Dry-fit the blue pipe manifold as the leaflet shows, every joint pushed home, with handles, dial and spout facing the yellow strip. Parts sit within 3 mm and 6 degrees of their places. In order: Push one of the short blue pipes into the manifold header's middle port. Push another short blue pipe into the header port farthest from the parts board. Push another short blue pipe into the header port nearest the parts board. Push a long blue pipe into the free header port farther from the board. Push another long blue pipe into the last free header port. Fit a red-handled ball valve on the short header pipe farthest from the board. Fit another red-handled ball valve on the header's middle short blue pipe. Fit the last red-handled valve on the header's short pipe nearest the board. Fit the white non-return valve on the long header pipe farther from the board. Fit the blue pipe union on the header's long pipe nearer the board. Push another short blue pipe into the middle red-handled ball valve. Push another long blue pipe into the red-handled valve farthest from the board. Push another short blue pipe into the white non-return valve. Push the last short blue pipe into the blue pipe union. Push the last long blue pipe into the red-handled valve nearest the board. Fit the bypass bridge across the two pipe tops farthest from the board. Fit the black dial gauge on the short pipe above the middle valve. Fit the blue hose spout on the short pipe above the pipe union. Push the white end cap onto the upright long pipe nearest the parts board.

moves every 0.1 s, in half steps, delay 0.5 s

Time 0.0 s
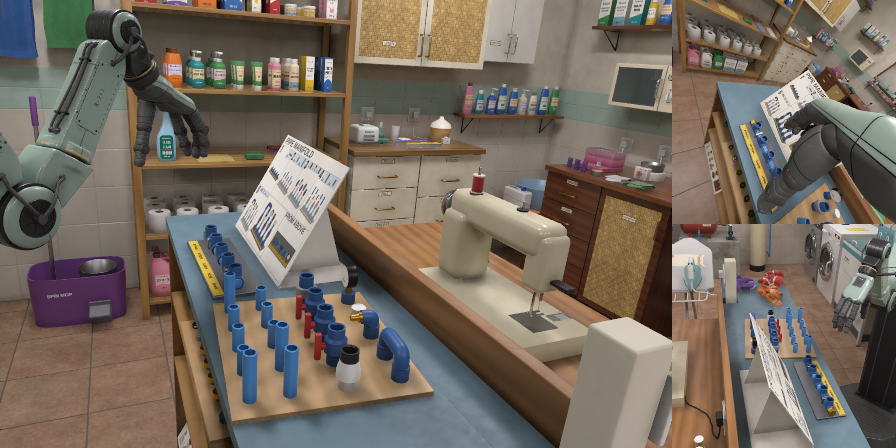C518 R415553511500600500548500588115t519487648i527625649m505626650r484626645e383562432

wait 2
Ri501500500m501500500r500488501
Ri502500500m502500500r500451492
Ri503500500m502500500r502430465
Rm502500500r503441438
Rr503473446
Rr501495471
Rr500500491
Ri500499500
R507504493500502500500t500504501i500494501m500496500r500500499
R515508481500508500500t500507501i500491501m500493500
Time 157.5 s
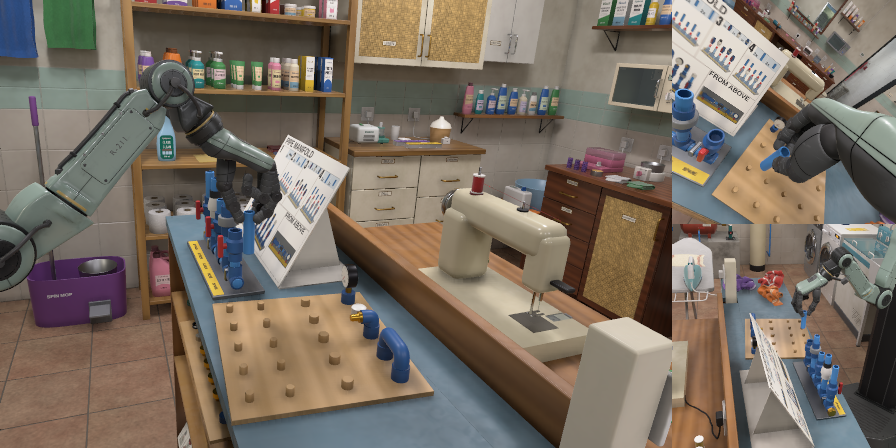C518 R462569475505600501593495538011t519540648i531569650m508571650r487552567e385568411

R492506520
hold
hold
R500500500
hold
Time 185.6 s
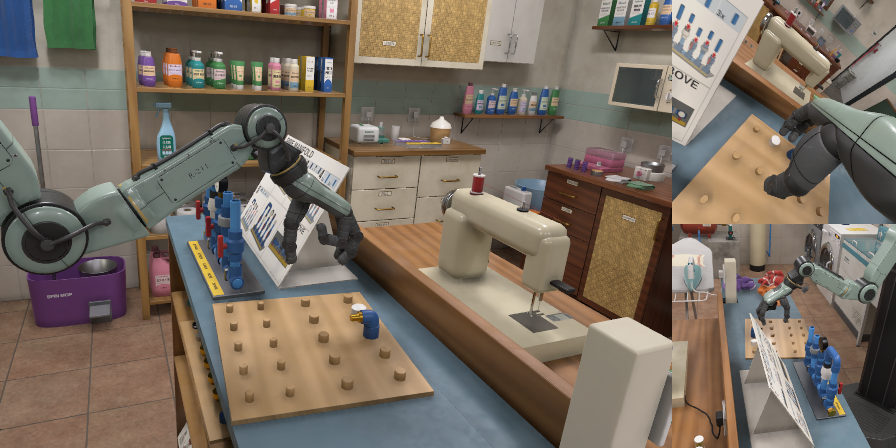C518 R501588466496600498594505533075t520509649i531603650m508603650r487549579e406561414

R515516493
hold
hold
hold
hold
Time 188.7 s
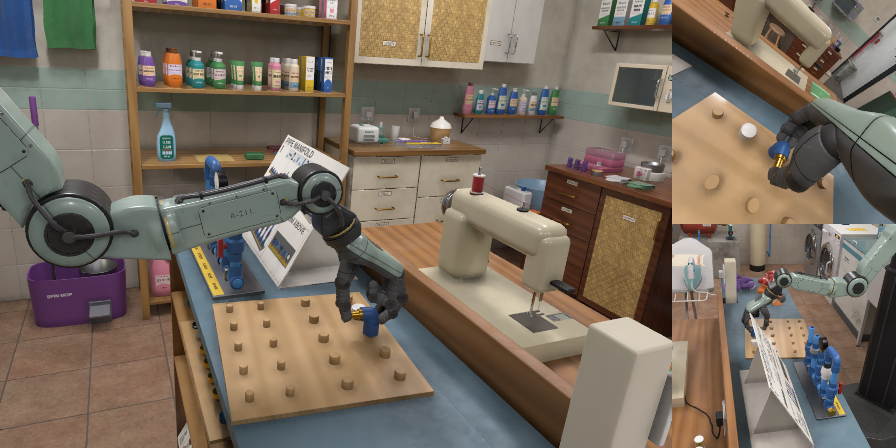C518 R519605456495600499595506530045t520523648i532587650m508586650r487549572e415556412

R426450554499496501500r499502499
R425452556499496501500
R425456556
R425456556500498503500
R425454556500496503500
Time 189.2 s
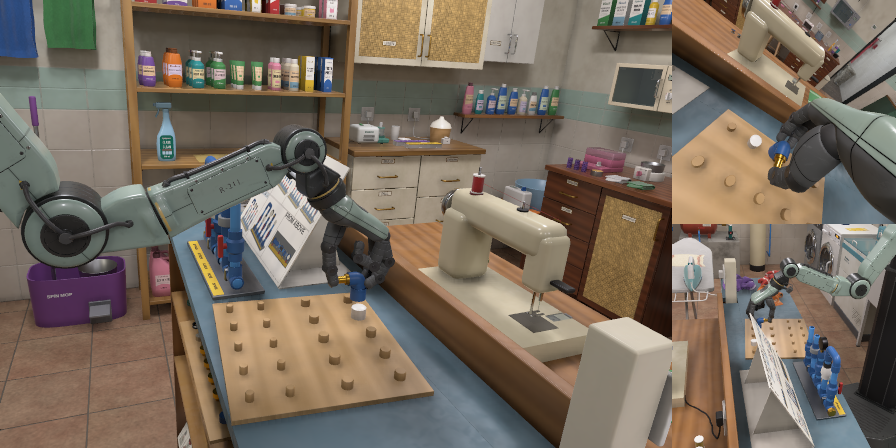C518 R510591462496600499595505532045t520523648i532587650m508586650r487550568e412558413

R425454556
R425454556500496500500
R427454557500496500500
R425454556500496503500
R425454556500496503500
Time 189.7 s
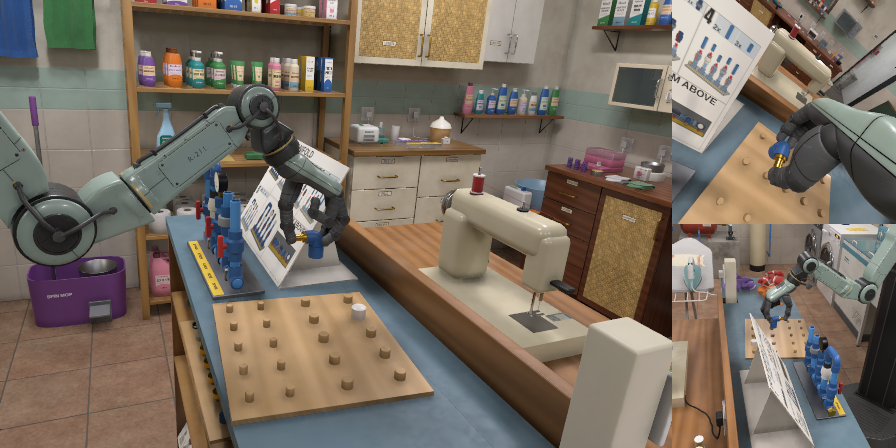C518 R487577479496600498594505535045t520523648i532586650m508586650r486552568e403560420

R427454557
R425454556499496501500
R426456554
R428464556500496503500
R432476551
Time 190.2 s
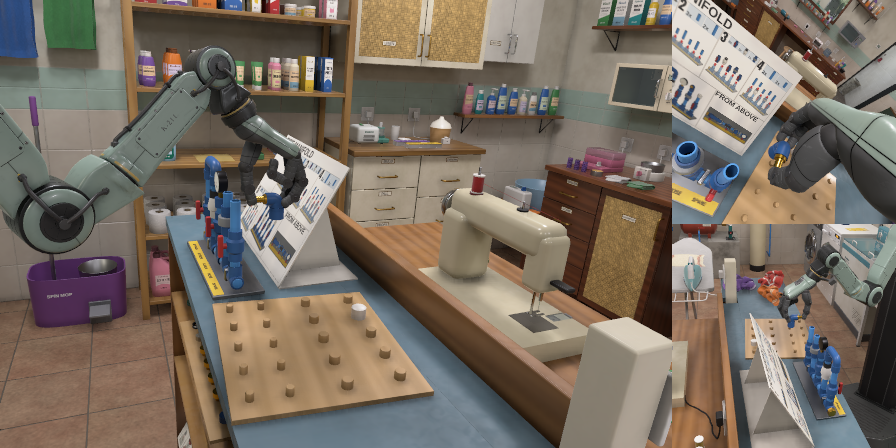C518 R467564494496600498592504538044t520523648i532586650m508586650r486552568e398559429

R451498537500498500500
R472518521500498500500
R489516509
R499506501
hold
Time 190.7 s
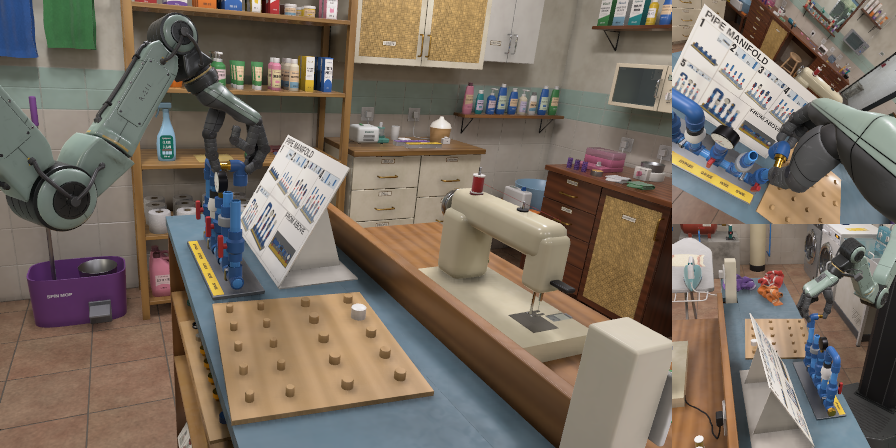C518 R448554508495600498591505540044t520523648i532586650m508586650r486552568e394556439

Rt502520497i498489498
hold
hold
hold
R500508497
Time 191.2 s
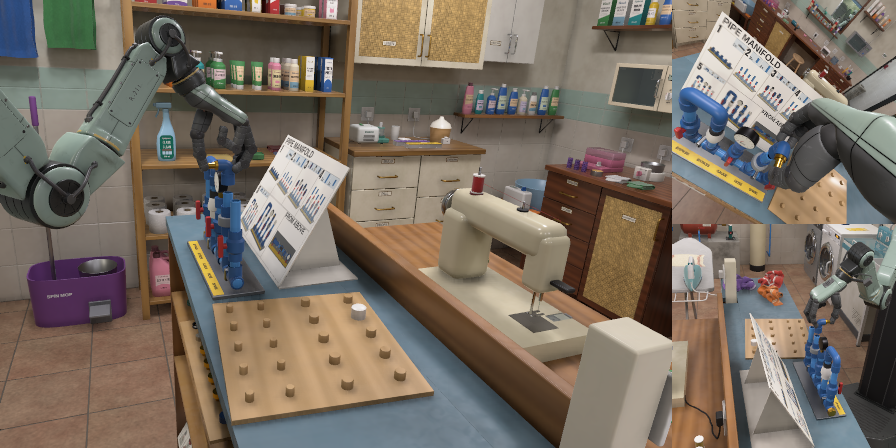C518 R443556512495600498591505541044t520523648i532586650m508586650r486552568e390556441

R501518496501500501500
R500518497
R499516499
R500516500
R500516500
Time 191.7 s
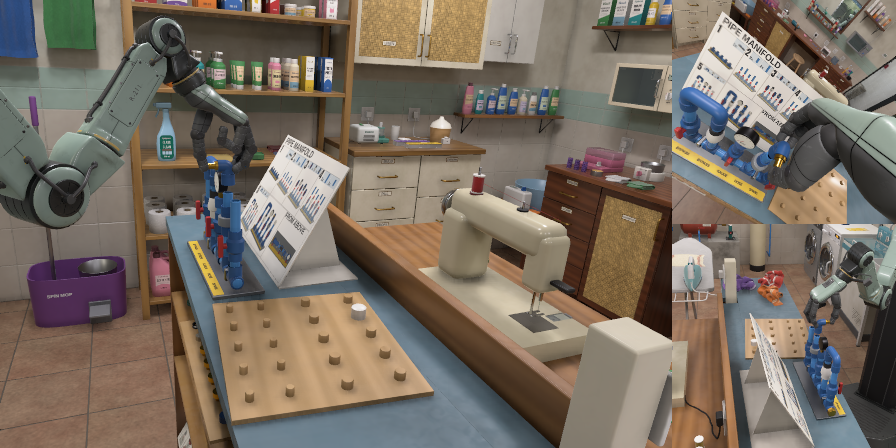C518 R443557512495600498591505541045t520523649i532586650m508586650r486552568e390556440

R500516500
R500518500
R500516500
R500514500
R500508500
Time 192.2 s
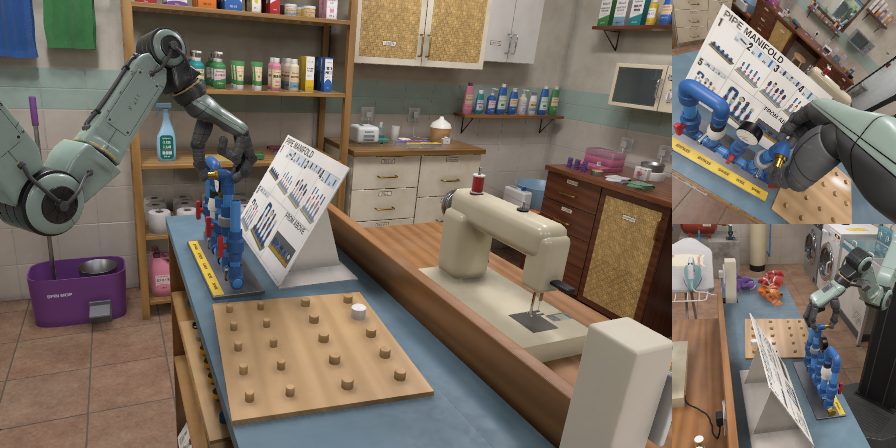C518 R443561512495600498591506541045t520523649i532586650m508586650r486552568e389558438

hold
hold
R500504500t502515497i498492498m500493498
R500500500t501505500i499497500m500498500
Rt500499500i500501500m500501500
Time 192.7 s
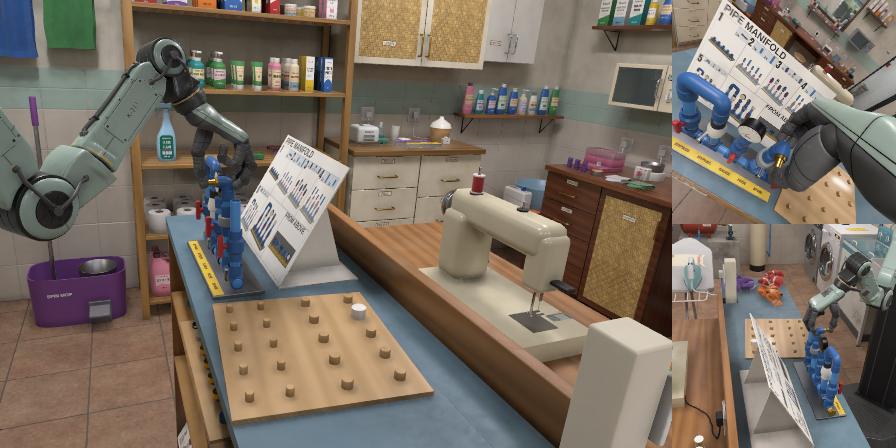C518 R443565512495600499591505541045t520523649i532586650m508586649r486552568e388559436

hold
Ri500501500m500501500
Rt500499500i500501500m500501500
Rt500498500i500503500m500503500
Rt500494500i500508500m500508500r500499503
Rt500492500i499510500m501511500r500499506
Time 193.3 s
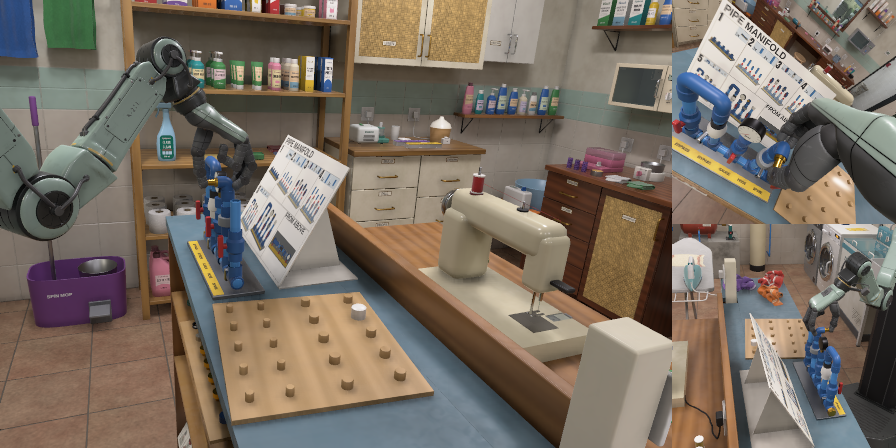C518 R443565512495600499591505541048t520520649i532588650m507587650r486552568e388559436

Rt500494500r500499506
Rt500498500r500499506
Rm500501500r501498505
Rr501498505
R500496500
R500480500
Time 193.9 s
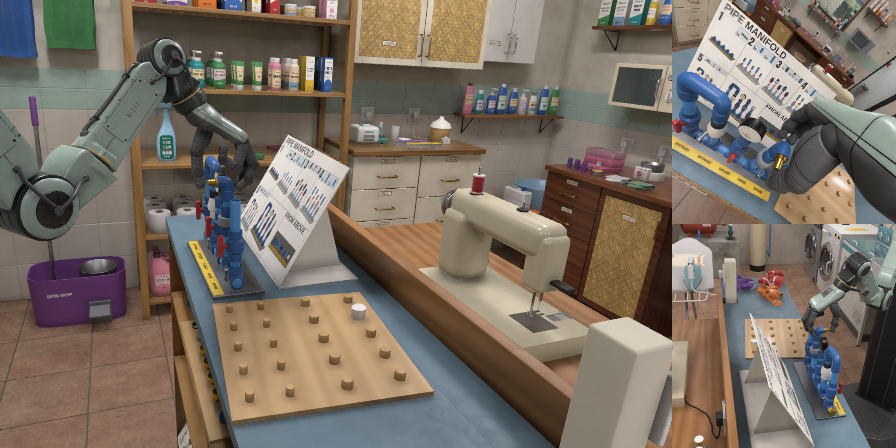C518 R443565512495600499591506541066t520513649i531598650m508598650r486551573e388559436

R501464499
R507458496
R518464490
R543488478500502497500
R570512464500504497500
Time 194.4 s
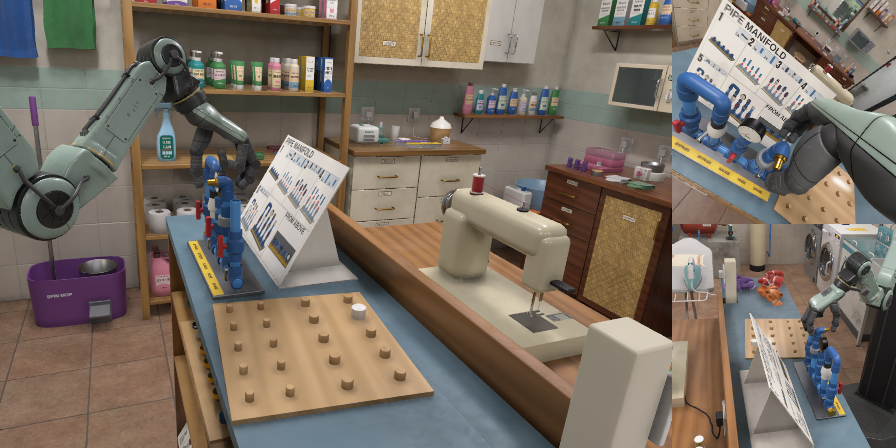C518 R442563512495600498591506541067t520513649i531599650m508599650r487548579e389558437

R582534457500504497500
R585544457501504496500
R584548455501504496500
R584548455501504496500
R584548455501504496500
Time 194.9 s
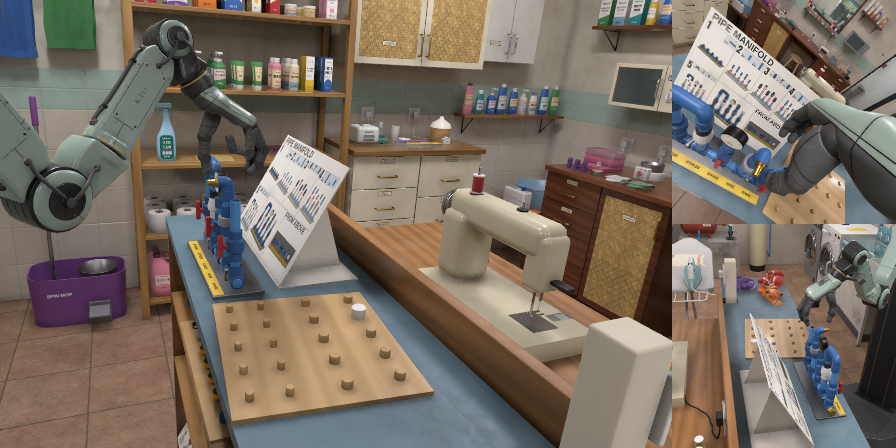C518 R452558507496600499592504540067t520513649i531599650m508599650r487548579e394557437

R584550455501504496500
R584550455501506496500
R584550455503506494500
R584548455503504494500
R584550455501504496500
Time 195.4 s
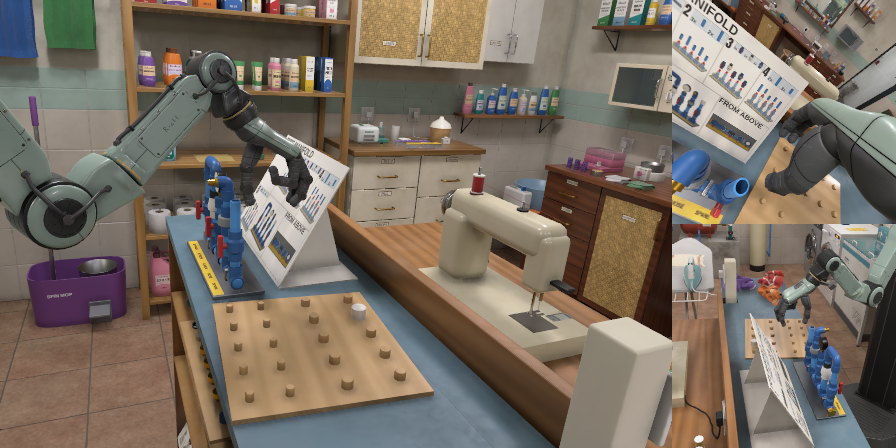C518 R476571494498600499593502537067t520513649i531599650m508599650r487548579e400559427

R584550458501504496500
R580556460501504496500
R570566464503504494500
R557574469
R535566481501502496500
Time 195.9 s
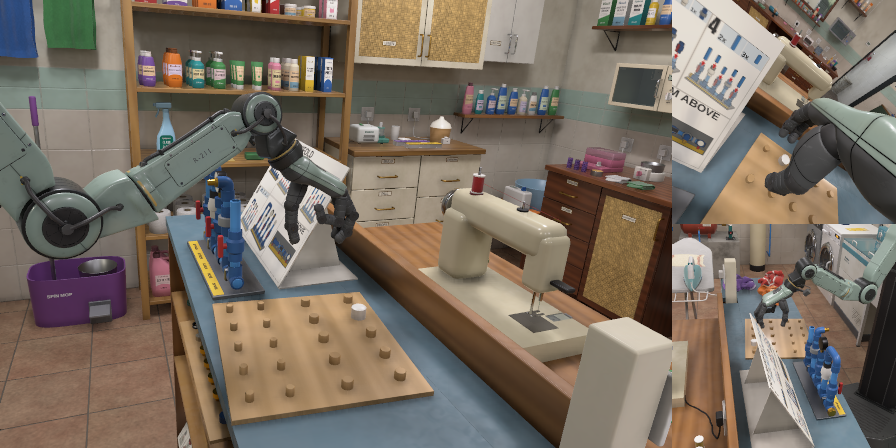C518 R497583483501600500594499533067t520513649i531599650m508599650r487548579e404559422

R515552493
R503530500
hold
hold
hold
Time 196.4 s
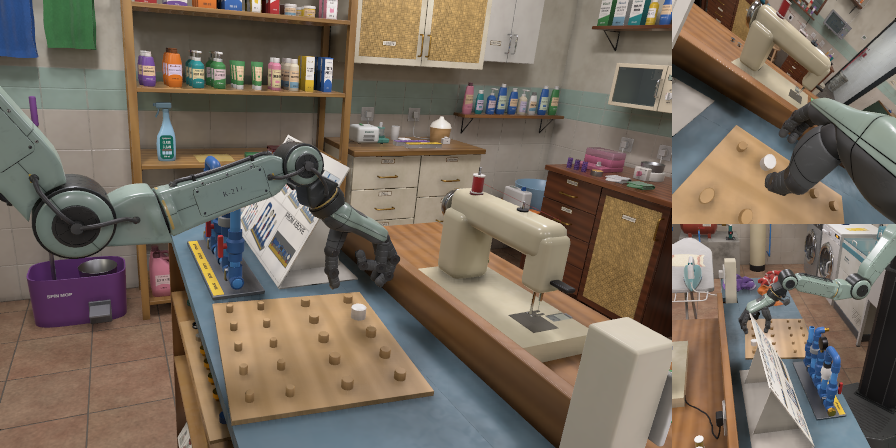C518 R516601473503600501595497530067t520513649i531599650m508599650r487548579e412556418

hold
hold
hold
R500512503t500503500i500497500m500497500
R500526503497500500500t500504500i500495500m500495500
R500532503t500504500m500495500
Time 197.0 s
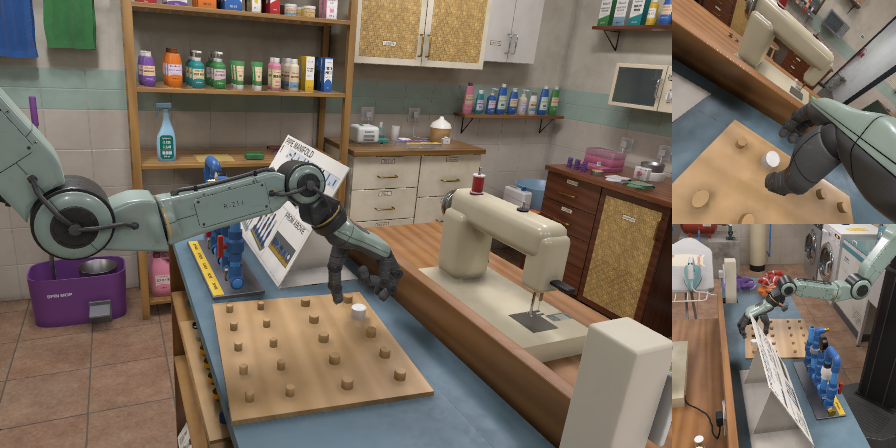C518 R517606473504600502595496530067t520513649i531599650m508599650r487548579e412557417

R501530501t499504500i500495500m500495500
R500522500t499504500i500495500m500495500
R500512500t500504500i500494500m500495500
Rt500504500i500494500m500495500
Rt500504500i500494500m500495500
Rt500505500i500494500m500495500
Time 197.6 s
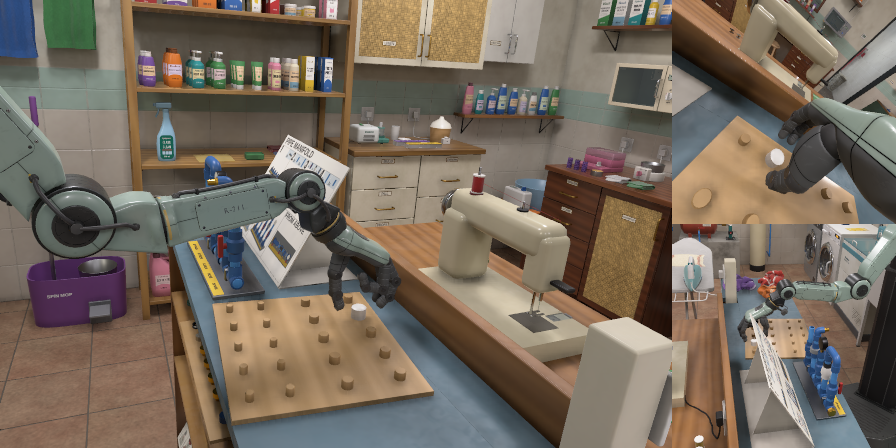C518 R517611473504600500595496530060t520516649i531595650m508595650r487548579e412556418

Rt500505500i500494500m500495500
Rt500505500i500494500m500495500
Rt500505500i500494500m500495500
Rt500506500i500494500m500495500
Rt500506500i500494500m500495500
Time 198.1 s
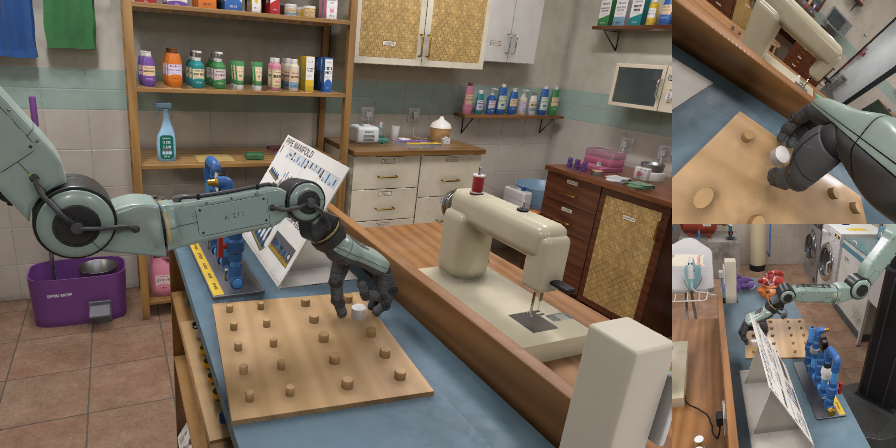C518 R517614473504600500595496530044t519523649i531585650m508586650r487548579e412556418

Rt500506500i500493500m500495500
Rt500501499i500498499m500495500
Rm500495500
Rt500504499i500497499m500500499
Rt501512498i499493499m500498499r500500499
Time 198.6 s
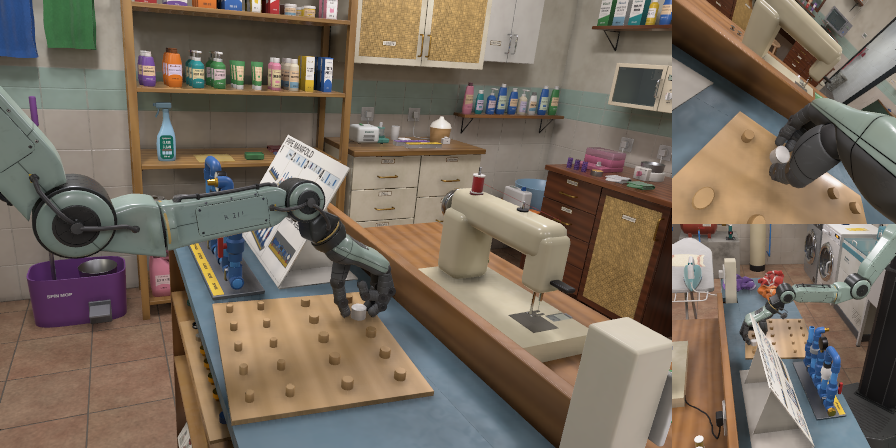C518 R517614473504600500595496530027t520531649i531576650m508578650r487548579e412556418

R499498499t501518496i499491498m500496498r500500496
R499484499i498491497m500494497
R499470501i498491497r500500496
R497458503m499493497r500500497
R492450503t503516496i498491497r500500497
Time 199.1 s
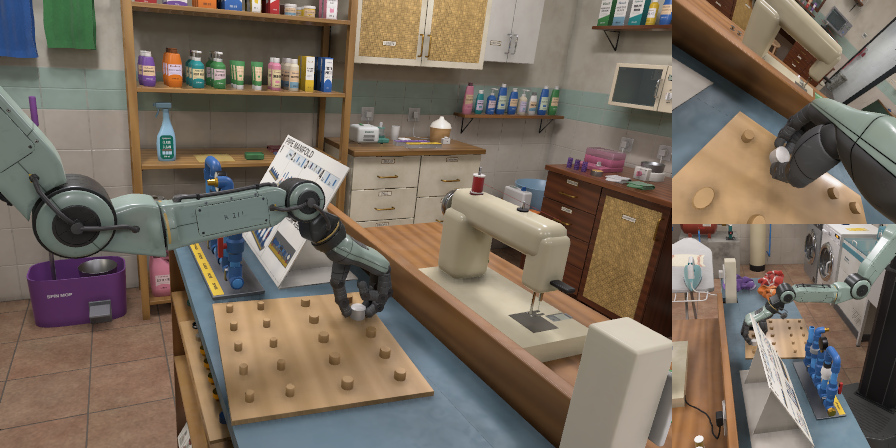C518 R517614473504600500595496530023t519531649i531573650m508574650r487548579e412556418

R475436509r500500497
R455426518500498500500t503517496i498490497r500501497
R438430524500496500500t503519495i498489497m500492497r500501497
R427440530499496501500t503520494i498488496r500501497
R420446532499496501500
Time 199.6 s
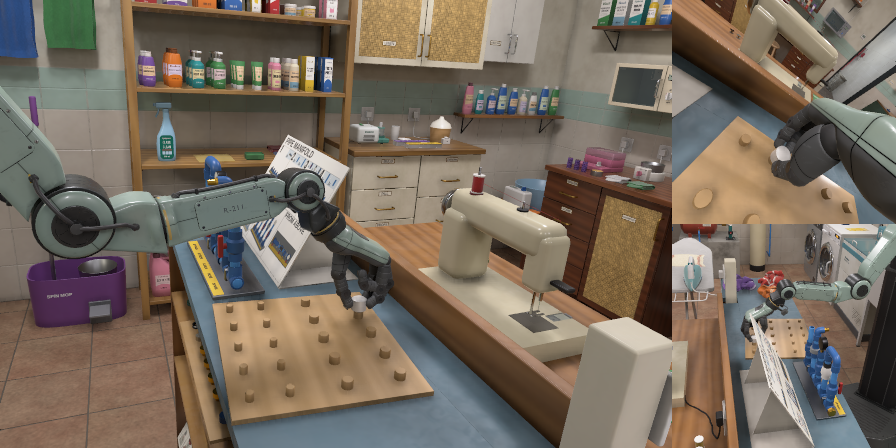C518 R517607473504600501595496530020t518534649i531572650m508574649r487548574e411557418

R419448533500494503500r499501498
R417450535500494503500r499502499
R416452533499496501500
R416452533499496501500
R416452533500496503500
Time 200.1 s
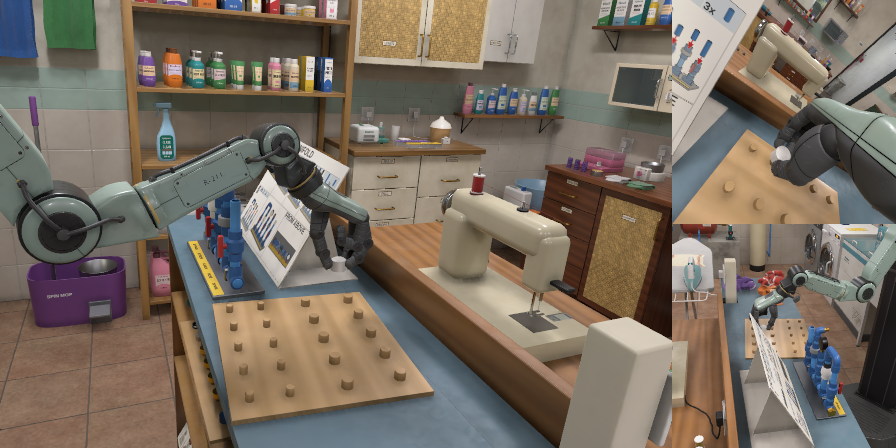C518 R502588480505600501595495532019t519535649i531572650m508574649r487550569e403560419

R419450533500496503500
R419450533499494501500
R419454533499494501500
R422460533
R436476527500496503500
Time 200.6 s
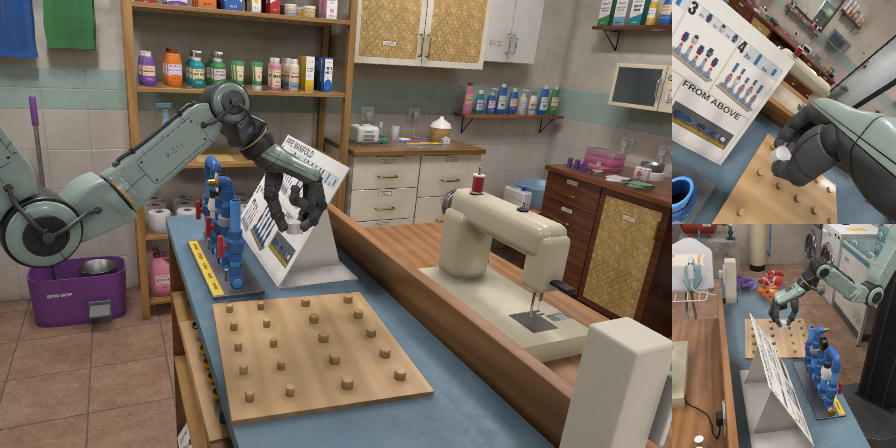C518 R481576488505600501593495536019t518535649i531572650m508574649r486552568e396562421

R457494517
R479502508
Rt504520495
R501500501
hold
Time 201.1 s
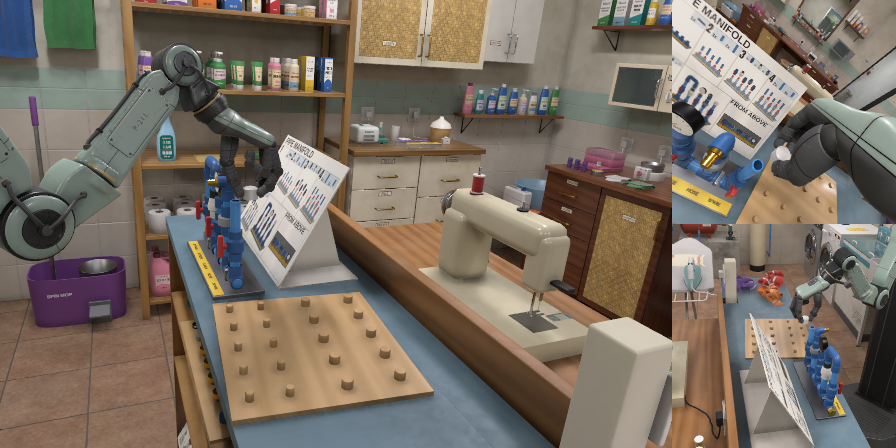C518 R458563497505600501592495539019t518535649i531572650m508574649r486552568e391562427

hold
hold
hold
R500508497503500500500
R500516497504500501500
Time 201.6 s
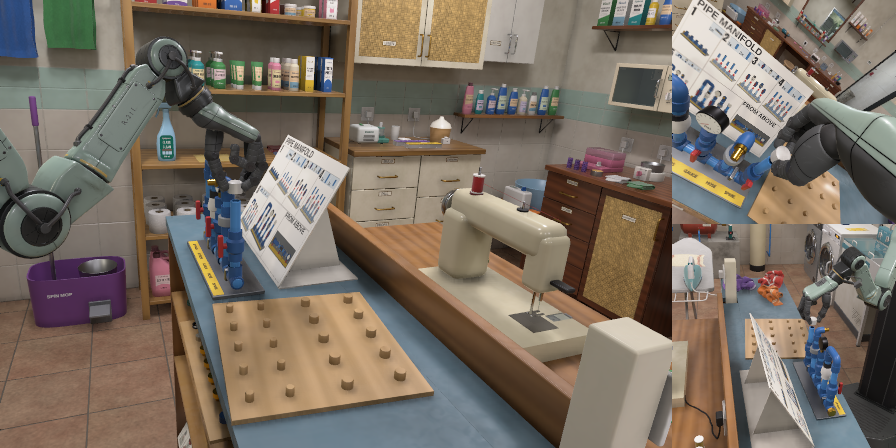C518 R453562499504600501591496541019t519534649i531572650m508574649r486552568e389562428

R499516499
R500516500
R500516500
R500516500
R500518500
R500518500
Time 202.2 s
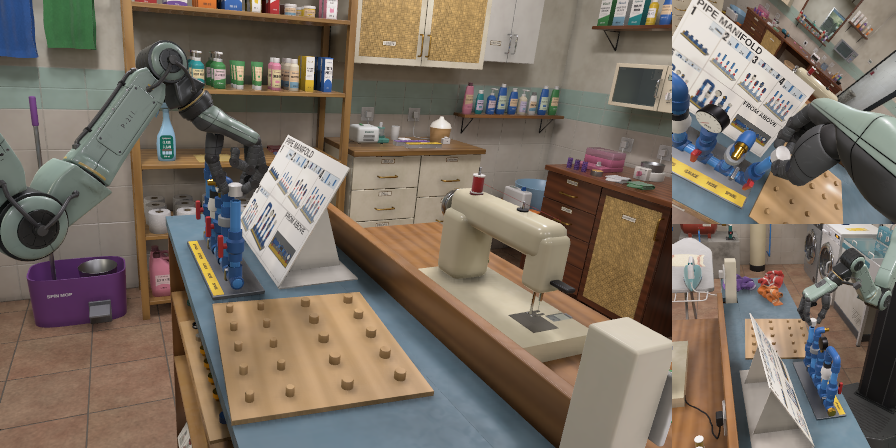C518 R453564499503600503591496541019t519534649i531572650m508574649r486552568e388563426

R499516499
R500514500
R500510500
hold
hold
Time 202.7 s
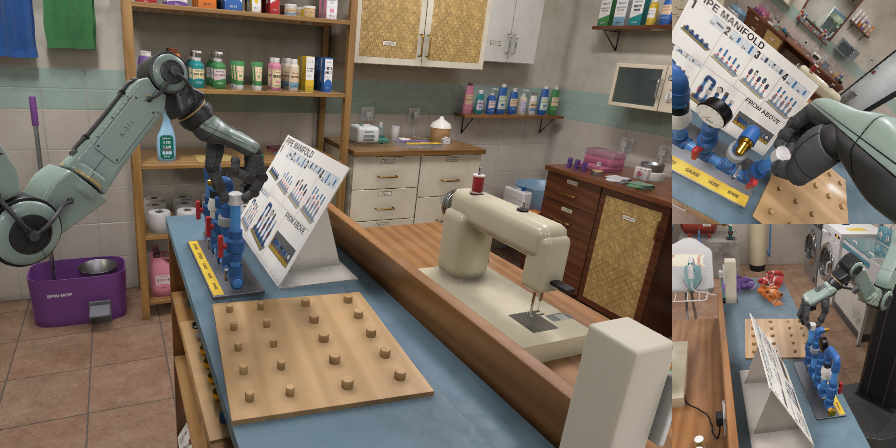C518 R453568499503600503591496541019t519534649i531572650m508574649r486552568e387564424

hold
R500502500t502510498i499494499m500496499
R500500500t501500500i500500501m500499500
R500500500t500499500i500501500m500501500
hold
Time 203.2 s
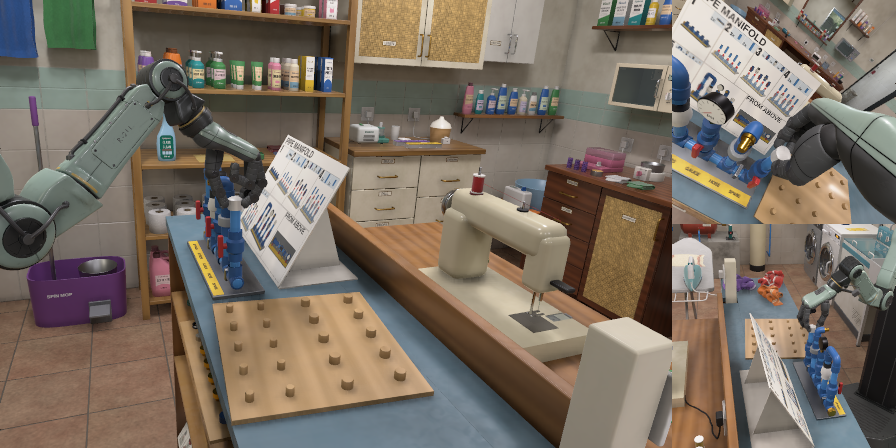C518 R452571499503600504591496541019t519534649i531572650m508574649r486552568e386565422

Rt500500499i500501499m500501500
Rt500499500m500501500
Rt500496500i499505500m500505500r500500501
Rt500492500i500513499m500510500r500498505
Rt500491500i499514500m500512500r501497508
Rt500491500i500512500m500511500r501497508
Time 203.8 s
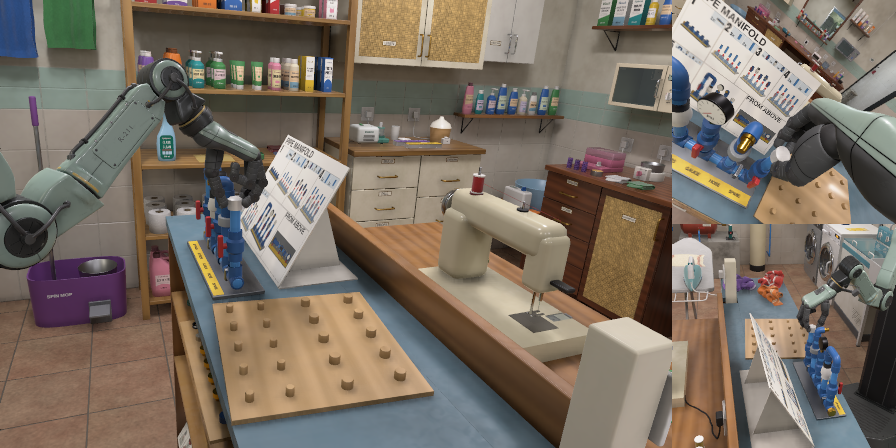C518 R452571499503600503591496541023t519532649i532574651m508575649r486552568e386565423

Rt500491500i499510500m500511500r500499506
Rt501501500i500499500m501500500r500500504
Rt501500500i500500499m501500500
Rt500497500i500502500m500502500
Rt500492500i500508500m500508500
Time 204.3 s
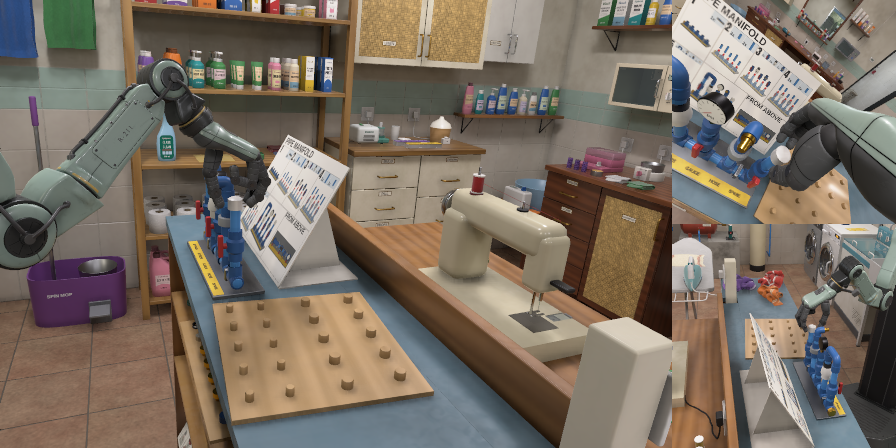C518 R452571499503600503591496541044t519524649i531587650m508587650r487549574e386565423

Rt500491500i500509500m500509500
Rt500495500
hold
hold
R500498500
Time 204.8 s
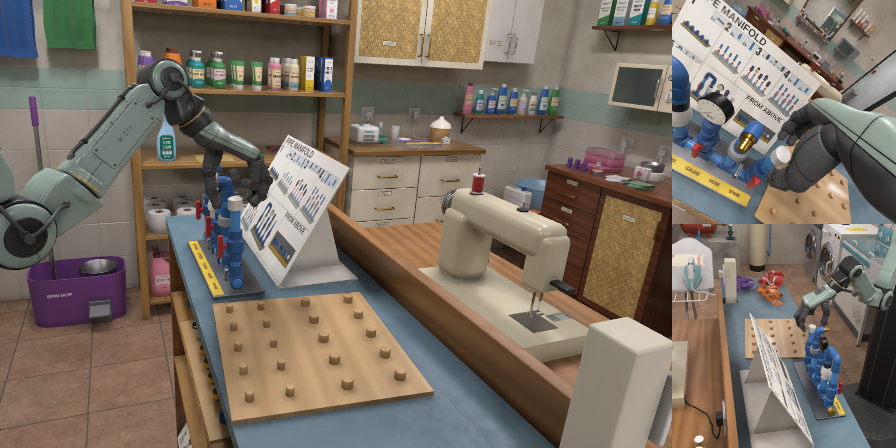C518 R452571499503600503591496541059t519517649i531594650m508595650r487548579e386565423

R500484500
R501470499
R504460490500496500500
R509454476500490500500
R519446457499484499500
R525442444497480497500
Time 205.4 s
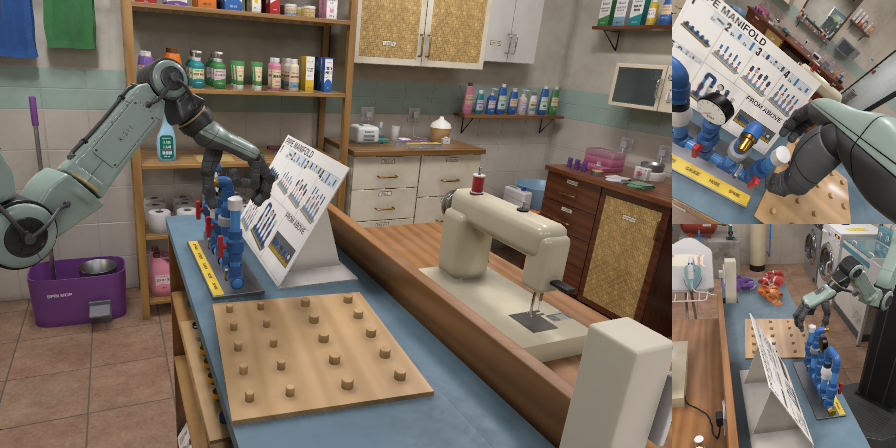C518 R452569499503600503591496541070t519512649i531600650m508601650r487548579e386564423

R524452448499482499500
R516468463497486500500
R507486481497492500500
hold
hold
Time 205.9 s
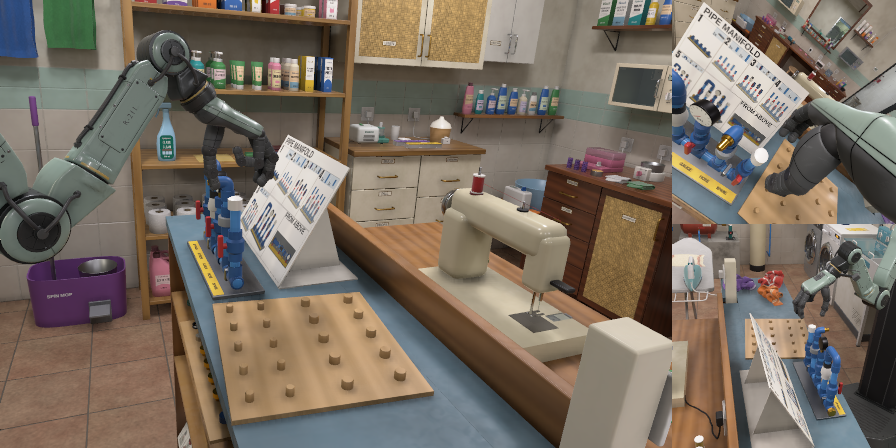C518 R456556490504600503586495551070t519512649i531600650m508601650r487548579e392563424

hold
hold
hold
hold
hold
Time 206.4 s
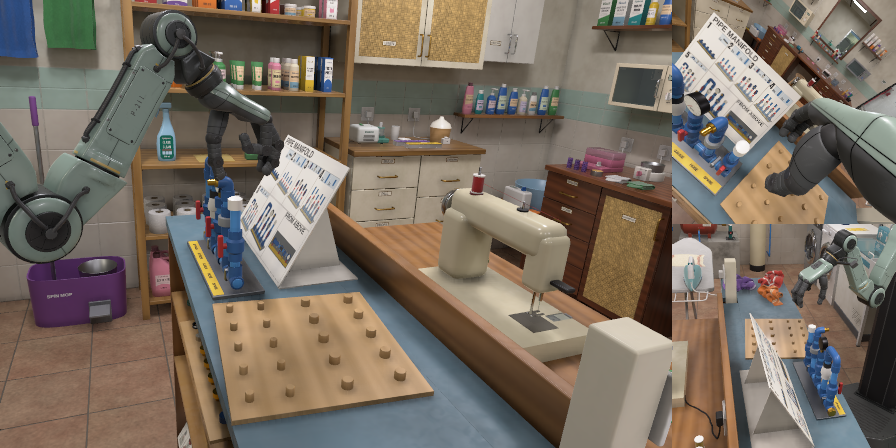C518 R458551485504600502582495557070t519512649i531600650m508601650r487548579e396562423

hold
hold
hold
hold
hold
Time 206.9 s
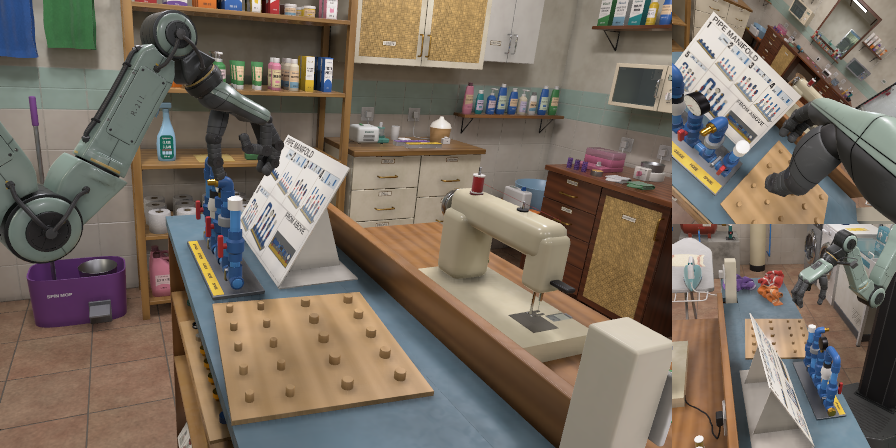C518 R458552485504600502582495557070t519512649i531600650m508601650r487548579e396562423

hold
hold
hold
hold
hold
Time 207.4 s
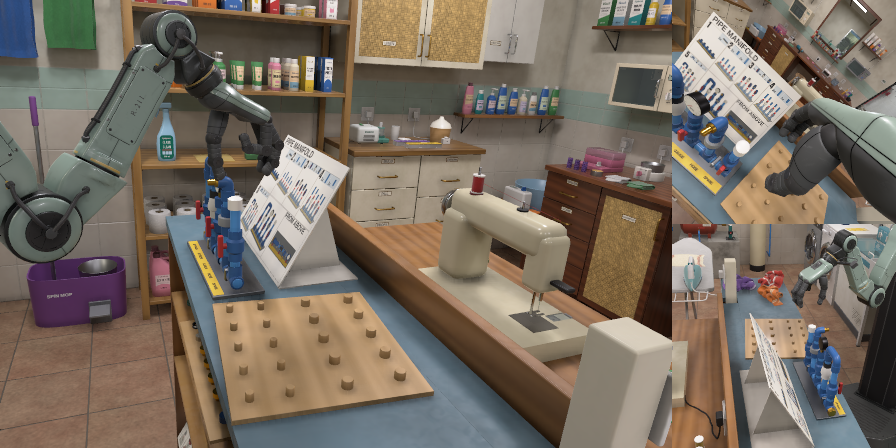C518 R458552485504600502582495556070t519512649i531600650m508601650r487548579e396562423

done
